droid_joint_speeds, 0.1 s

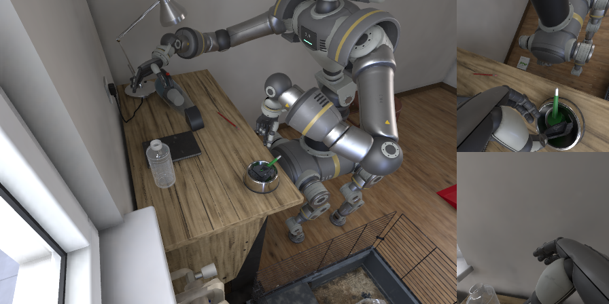R joints 78 38 -48 88 -109 39 -127, 775 -85 1014, 12 82 -56, 99 -6 13, 81, tips 12 -11 103, 17 89 104, 4 89 105, -10 90 102, -24 88 86. L joints 62 56 -43 135 74 -101 -51, 469 210 897, 30 42 -86, 33 80 51, 24, tips 12 -21 104, 20 -57 105, 5 -58 105, -8 -34 55, -18 -33 50. Torso joints 177. Camera 819 747 1453, -27 -68 -69, -93 37 -1

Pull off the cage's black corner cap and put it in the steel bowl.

done
